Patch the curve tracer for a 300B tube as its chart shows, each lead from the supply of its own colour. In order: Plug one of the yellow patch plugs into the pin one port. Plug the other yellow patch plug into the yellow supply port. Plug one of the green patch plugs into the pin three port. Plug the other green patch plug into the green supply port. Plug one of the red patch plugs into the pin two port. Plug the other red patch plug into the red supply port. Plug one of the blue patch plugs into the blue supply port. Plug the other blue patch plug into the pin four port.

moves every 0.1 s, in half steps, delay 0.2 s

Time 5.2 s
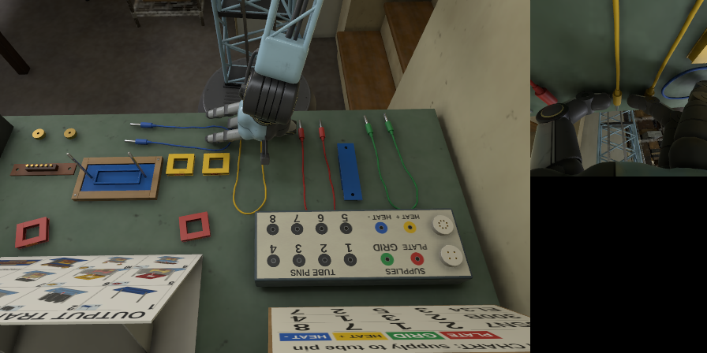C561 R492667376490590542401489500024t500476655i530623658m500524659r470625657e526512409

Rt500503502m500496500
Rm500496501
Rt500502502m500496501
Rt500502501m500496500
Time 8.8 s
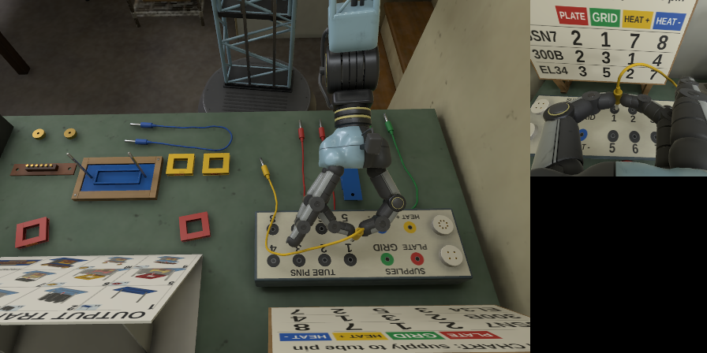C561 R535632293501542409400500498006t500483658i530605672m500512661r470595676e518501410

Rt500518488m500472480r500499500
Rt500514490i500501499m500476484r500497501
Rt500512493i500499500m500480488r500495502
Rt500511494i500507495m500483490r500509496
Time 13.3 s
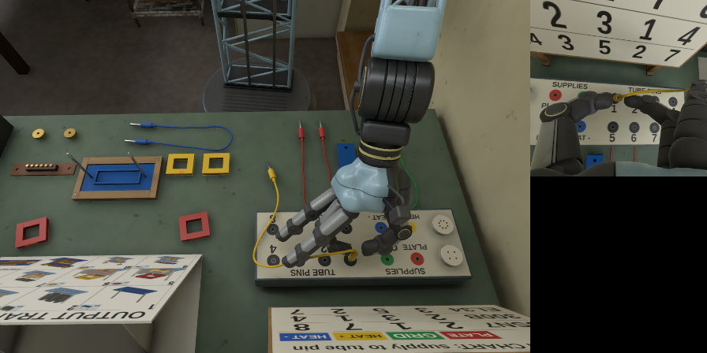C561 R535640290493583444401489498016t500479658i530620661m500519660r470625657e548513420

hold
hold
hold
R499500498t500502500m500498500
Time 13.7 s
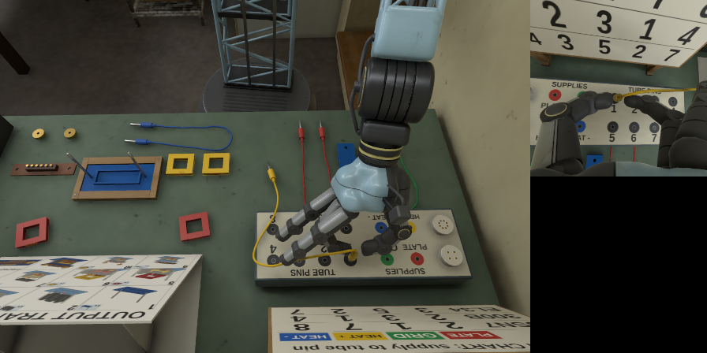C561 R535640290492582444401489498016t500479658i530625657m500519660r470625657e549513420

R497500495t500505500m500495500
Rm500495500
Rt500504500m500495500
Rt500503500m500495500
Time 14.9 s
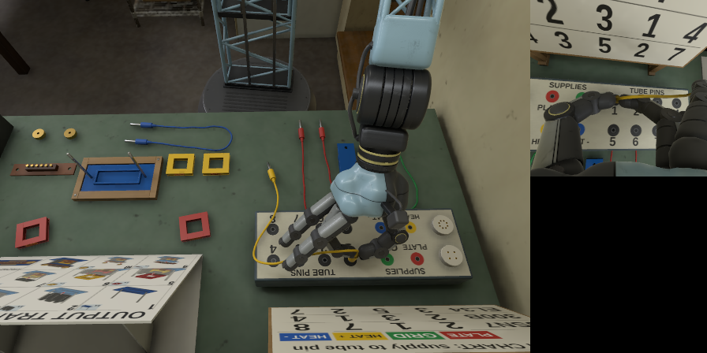C561 R535643289493582444401490498004t500483659i530619662m500510658r470618662e548516419

Ri500492505r500492505
R495516498i500492505r500492505
Ri500493504r500492505
Ri500493504r500492505
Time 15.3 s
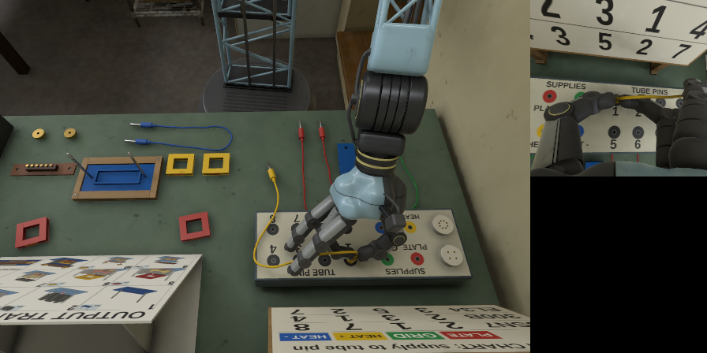C561 R535645289493582444401490498004t500483659i530611668m500511658r470610668e548517419

Ri500494503r500492504
hold
R494516496i500496502
R494520496i500496502r500497501
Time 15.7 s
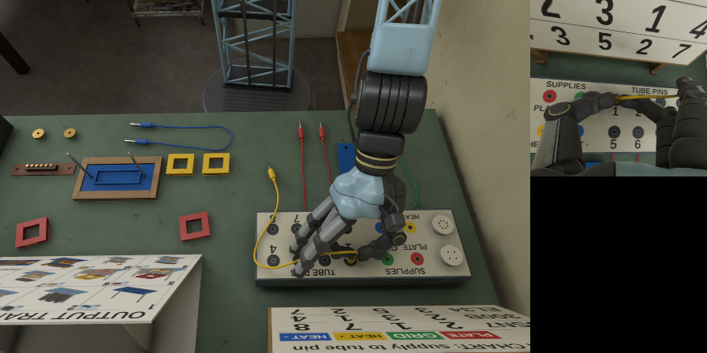C561 R535645289493582444401490498004t500483659i530601674m500510658r470599674e547517418

R494526496
R494530496
R494530496
hold
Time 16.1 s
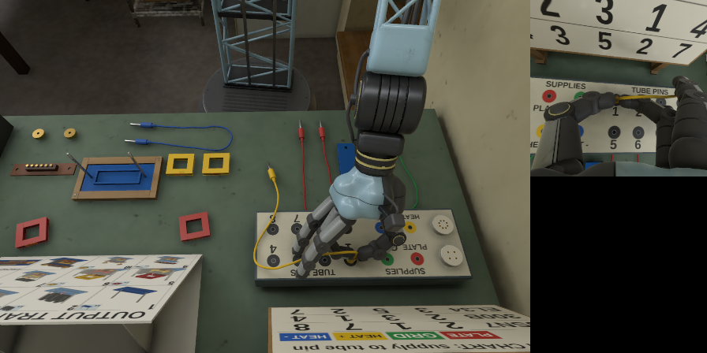C561 R535646289493582444401490498004t500483659i530597676m500511658r470595676e547517418

hold
R496522497t500518488i500501499m500475484r500502499
R497514499t500509494i500512493m500488493r500513493
R498508501t500496499i500519489m500505500r500525485
R500502500t500491499i500521487m500514502
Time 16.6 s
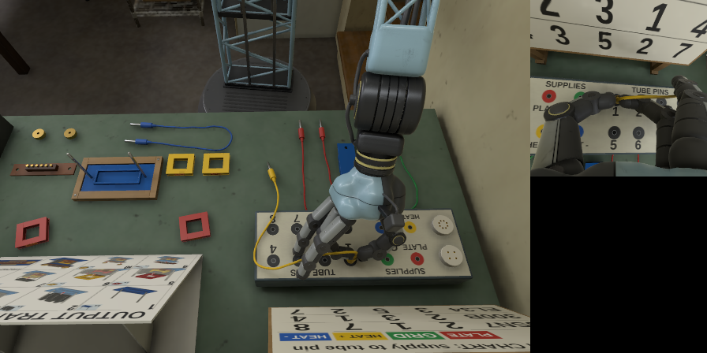C561 R535646289493582444401490498004t500483659i530596676m500511658r470594676e547517418

R500498500t500489500i500518487m500516503r500515489
R499494503t500492500i500512490m500514503r500510492
R501478515i500507494m500505501
R501458530t500499500m500500501
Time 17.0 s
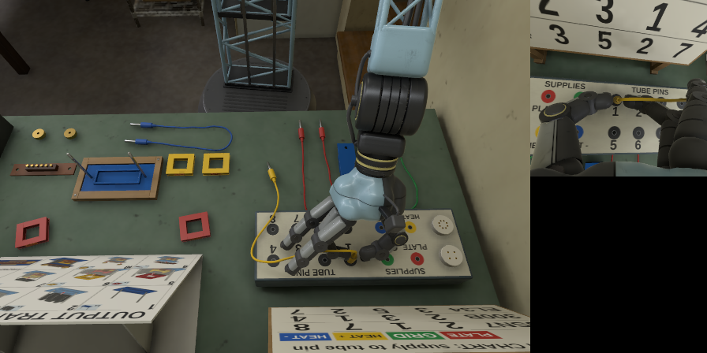C561 R535646289493583444401490498020t500477658i530618663m500520659r470618662e548517419

R499440547502500499500m500498500
R487440564504498498500
R461460579508494498500
R436482589511490499500
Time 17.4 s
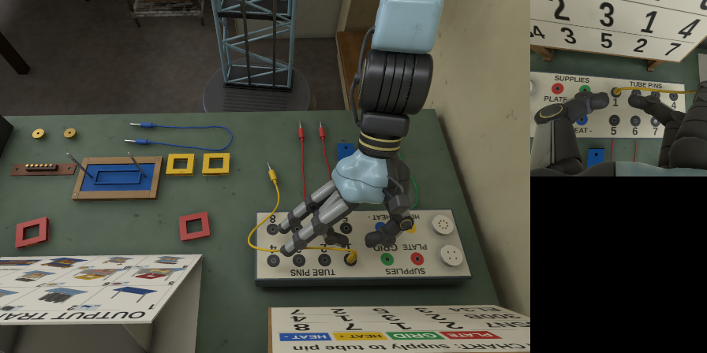C561 R535638295493583444401490498028t500473657i530625657m500525660r470625657e548507422

R427498589513490498500
R431502587513490496500
R434506583513490496500
R436510578512490497500
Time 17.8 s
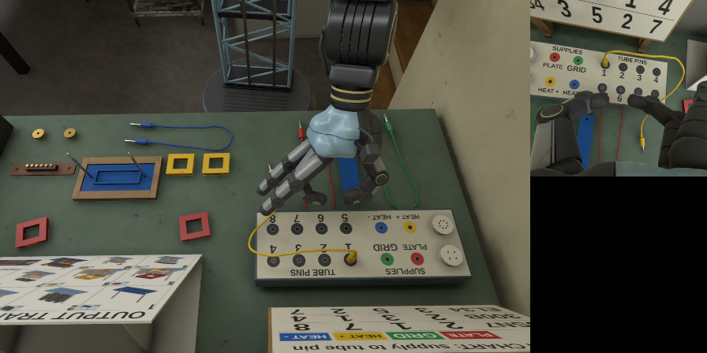C561 R525633313496585448401491492028t500473658i530625657m500524660r470625657e531486423

R438516574512490497500
R442520573510490497500
R442522573510490497500
R442526573512490497500
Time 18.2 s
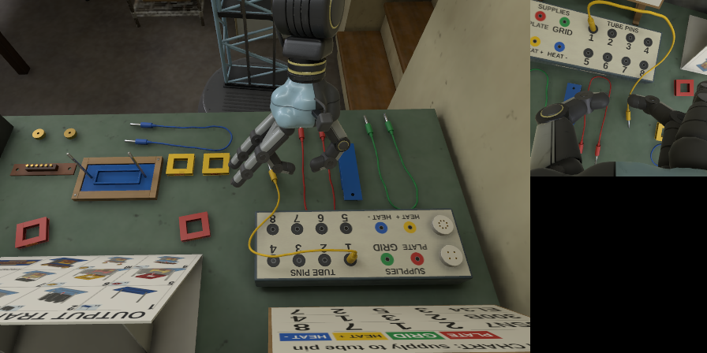C561 R512635330501589455402493484028t500473658i530625657m500524660r470625657e507475421

R443540570511490495500e396506488
R447552561509492496500e403520483
R466558541
R485548519
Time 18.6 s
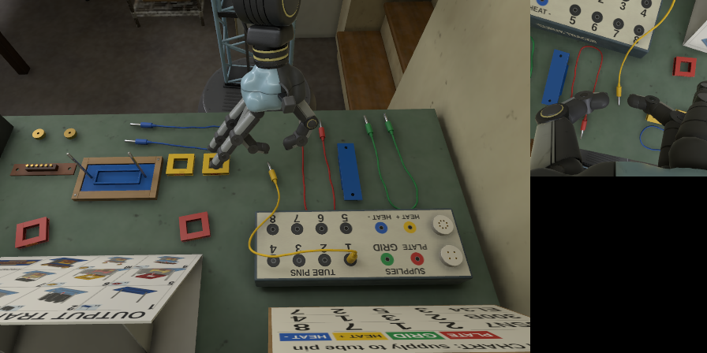C561 R500641345506592461403496477027t500473658i530625657m500524660r470625657e485473420

R499526503
hold
hold
hold
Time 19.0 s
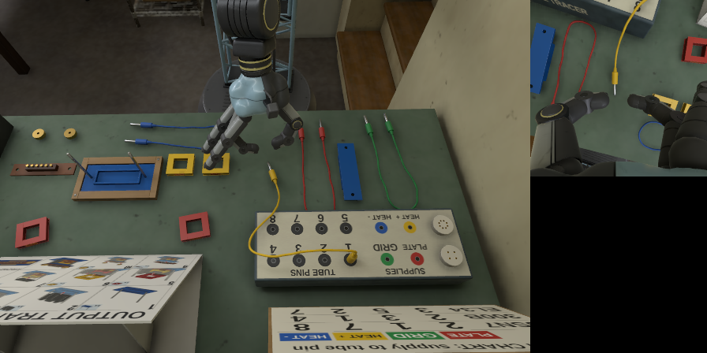C561 R496650350508593463403498475027t500473658i530625657m500524660r470625657e475479416

R502504495508500503500
R504506489516500506500
R509506487520500508500
R509504487520500510500
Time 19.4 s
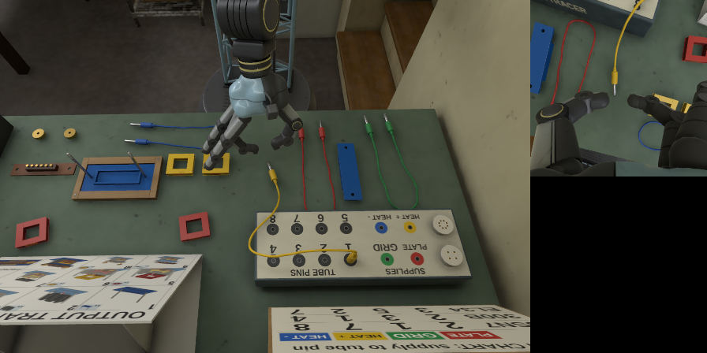C561 R496651350507593465403498475027t500473658i530625657m500524660r470625657e478479416

R506504484523500511500e617526499
R506506481527502514500e607538497
R507508479530502516500e591550491
R509508478532502516500e568560485
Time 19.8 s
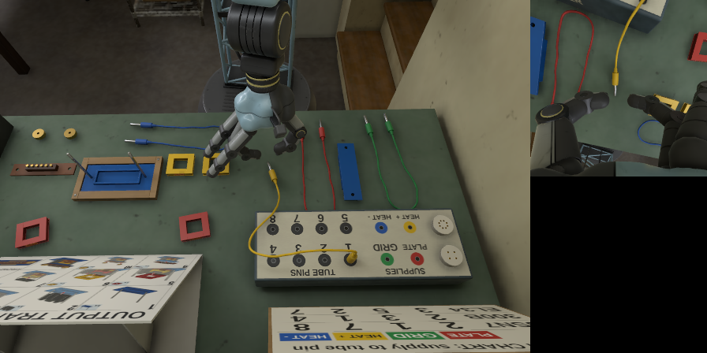C561 R497652347502598480403497474027t500473658i530625657m500524660r470625657e500482415

R507512479532500516500e545566478
R506536479529500515500
R505558482527502514500
R506562490517502507500
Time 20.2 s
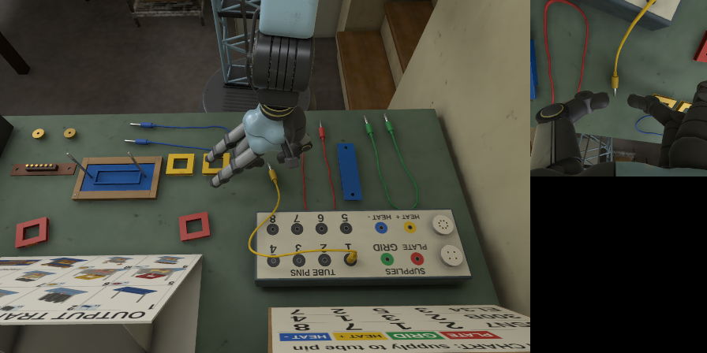C561 R498653344493600499404493475027t500473658i530625657m500524660r470625657e514493412

R500546496506500504500
R496522502
R498508501
hold
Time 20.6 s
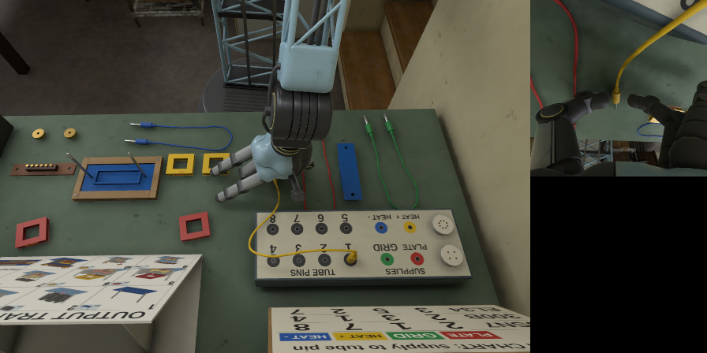C561 R499665341485598516404489474027t500473658i530625657m500524660r470625657e518510407

R500500500
Rt500501500m500498500
R500500500t500505500m500495500
R500504500m500495500
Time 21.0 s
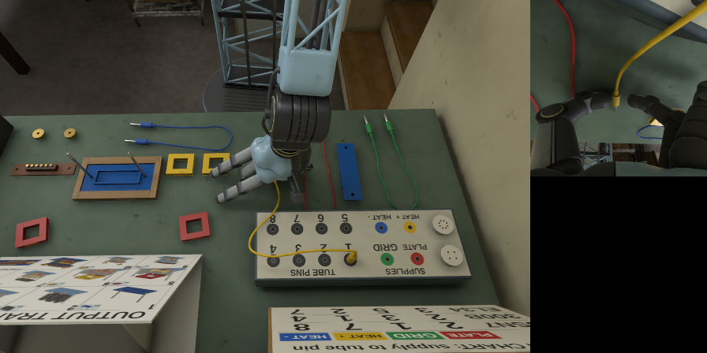C561 R499666341485598515404489474027t500473658i530625657m500524660r470625657e518511407

Rm500495500
Rt500503500m500495500
Rt500503500m500495500
Rt500503500m500495500
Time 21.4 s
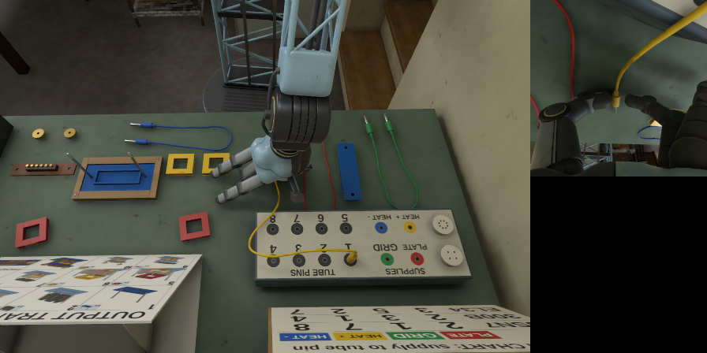C561 R499666341485598515404489474019t500477658i530625657m500520660r470625657e518511406

Rt500504500m500495500
Rt500504500m500495500
Rt500503498i500499501m500495497r500499501
Rt500509494i500495504m500484490r500494505
